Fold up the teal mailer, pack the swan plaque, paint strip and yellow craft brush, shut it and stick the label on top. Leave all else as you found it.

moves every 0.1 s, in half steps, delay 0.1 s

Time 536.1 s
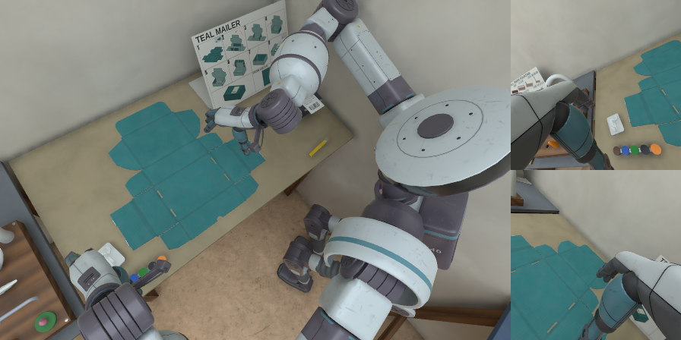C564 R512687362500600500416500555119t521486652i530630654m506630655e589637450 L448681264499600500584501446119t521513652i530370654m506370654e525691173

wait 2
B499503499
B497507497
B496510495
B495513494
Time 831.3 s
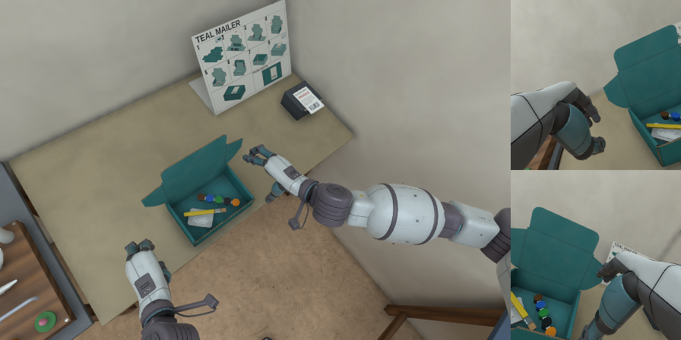C564 R537691333466592521453464581119t521486652i530630654m505630654e683641280 L468690274491592537563534430031t521468653i530416655m506416654e449673129

R500502500501500498500e493556467
Re492556465
Re490560461
Re487562459
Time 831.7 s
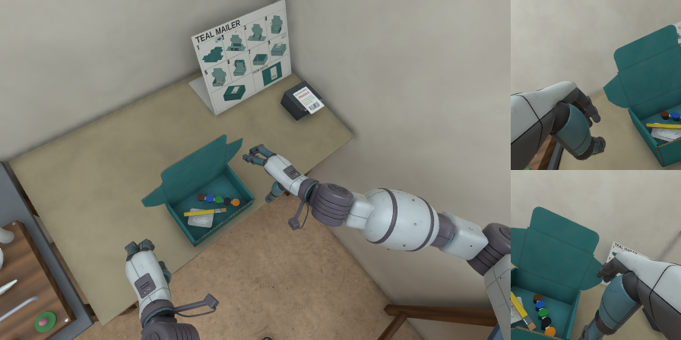C564 R537691333467592521452465581119t521486652i530630654m505630654e682652273 L468691274492593537563534430031t521468653i530416655m506416654e449673129

Re481562457
Re478564454
Re474564452
R500500500e472562452
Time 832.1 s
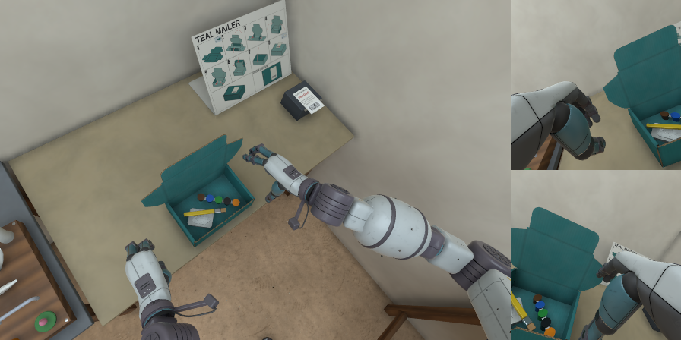C564 R537691333466592521452465581119t521486652i530630654m505630654e677668262 L468690274492592537563534430031t521468653i530416655m506416654e449673129

Re480542467
hold
hold
R500502500
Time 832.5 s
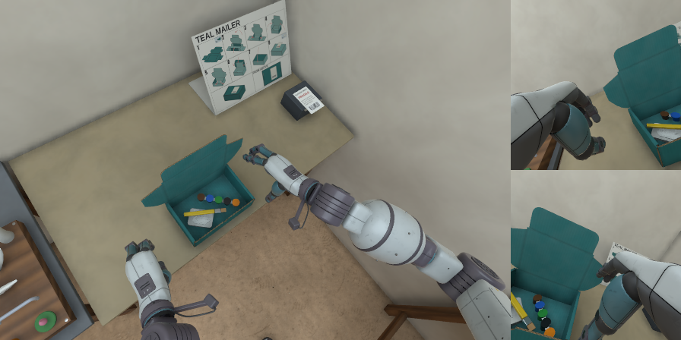C564 R537691333467592521453464581119t521486652i530630654m505630654e674673258 L468690274491592537563534430031t521468653i530416655m506416654e449673128

hold
R500500500t500506501i500499500m500499500
R501492511494498508500t500509501i500496501m500495500 L495492509505502491500
R503484528484496518500t500511501i500493501m500492500 L487482523512502479500t501496499i500503499m500502499
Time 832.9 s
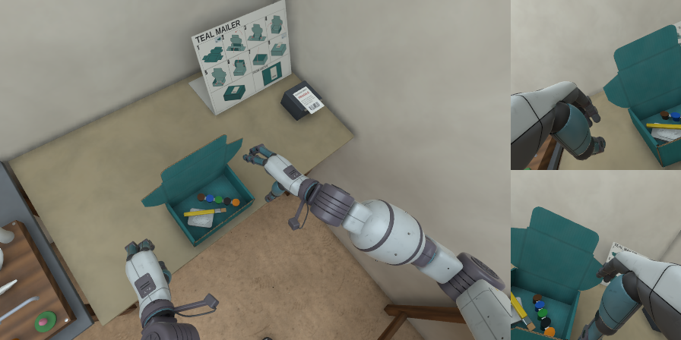C564 R537691334465592519453465581116t521492653i530628654m506628654e675672258 L468690275494592538564533430031t521468653i530416655m506416654e449673128

R505478542477494523500t500510500i500491500m500490500 L481474531517502472500t500499500i500502500m500502500
R505476545473492525500t500510500i500490500m500490500 L482474532519502469500t500498500m500501500
R504476544475492526500t500510500i500491500m500489500 L482476532519502469500t501493499i500505499m500502500
R505476542475494526500t500511500i500491500m500489500 L482476532519502469500t500501500i500501500m500500501e495496496
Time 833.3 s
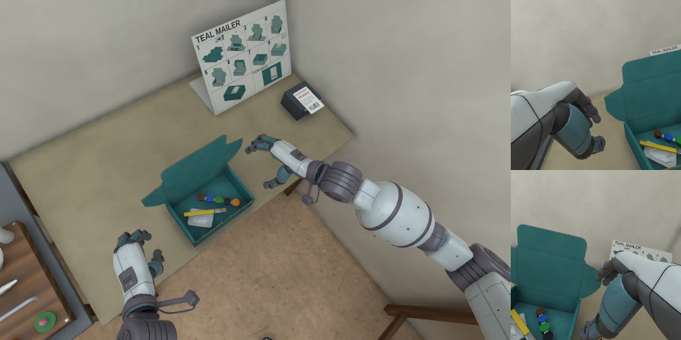C564 R537686342449586502454471584089t521505653i530615655m506615654e678664265 L466684282513586549569527433025t522464652i530419654m506418654e449673127

R505476542475494526500t500511500i500490500m500489500 L482474532519502469500t500503501i500498500m500499500e496496499
R504476544475494526500t500511500i500490500m500490500 L481474534519502469500t499504501i500497501m500499500e499500502
R502480542476494524500t500511500i500489500m500490500 L481478534518500471500e502502504
R498484542478494521500t500509500i500489500m500489500 L478480534517500475500
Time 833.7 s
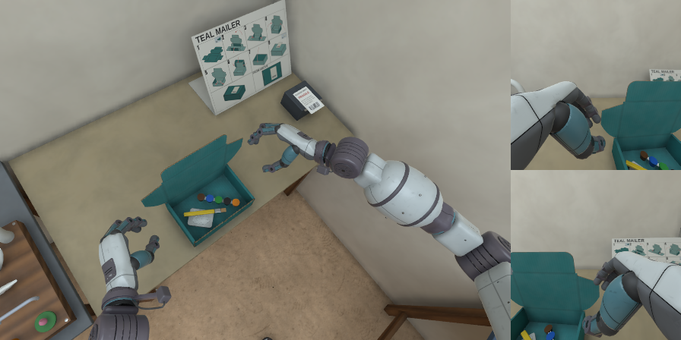C564 R537681349437576486455478587065t521517653i530604655m506602654e680658270 L463679288530576558573521435028t521466653i530418655m506418654e448672128

R492482542484496518500t500508500i500489500m500489500 L479482537515500481500
R485488539487498513500t500508500i500490500m500489500 L479490537510500485500
R477494538491500508500t500508500i500490500m500490500 L476494540506500489500
R472496539496500505500t500508500i500495500m500495500 L473496540
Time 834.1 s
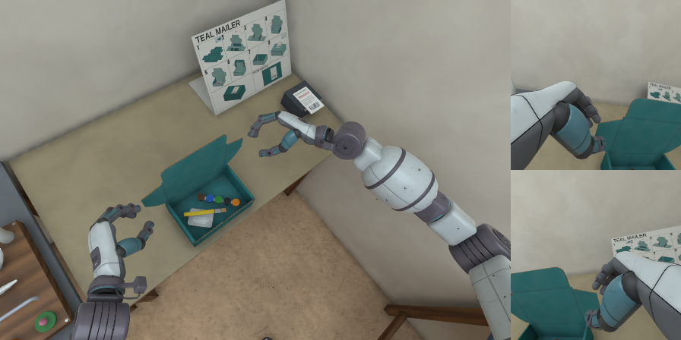C564 R534677358429566476455483588038t521529653i530588655m506587654e673657275 L458675297540565564575516436028t521466653i530418655m506418654e448672133

R467500538t500502500i500495500m500495500 L472500542
R467500538t500503500i500496500 L473500540
R476500527t500501500i500498500m500499500 L480498528
R490500513t500499500 L491500511
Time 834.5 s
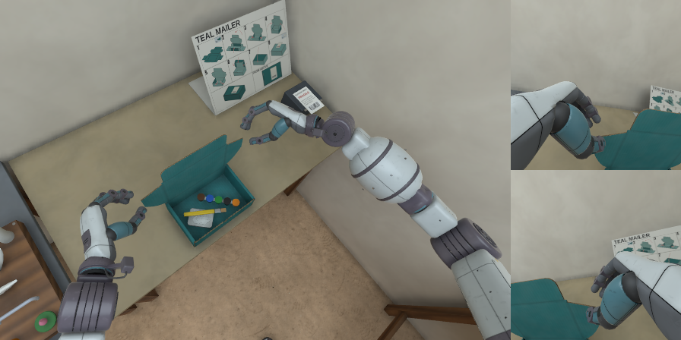C564 R528677365428565475454483587029t521533653i530583655m506582654e665659278 L454675305541565564575516436028t521466653i530418655m506418654e447670139

Rt500499500i500499500
Rt500503500i500497500m500498500 L501498498
Rt500502500i500499500m500499500
Rt500501500
